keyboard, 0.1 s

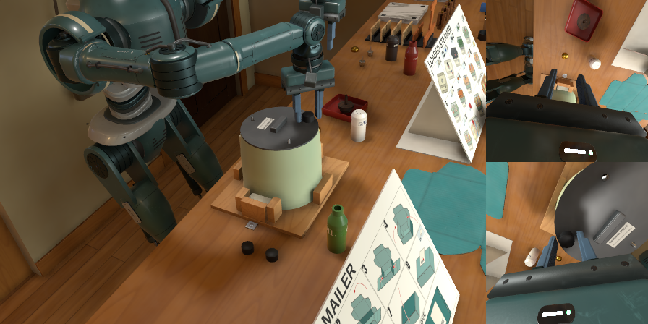R 98 571 932, 0 100 0, -98 0 -20, 38. L 163 506 1182, 0 100 1, 86 0 -51, 38. Base. Camera 761, -6 60 80, 100 10 0

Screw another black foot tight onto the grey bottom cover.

R> a4 r10 s8 q3
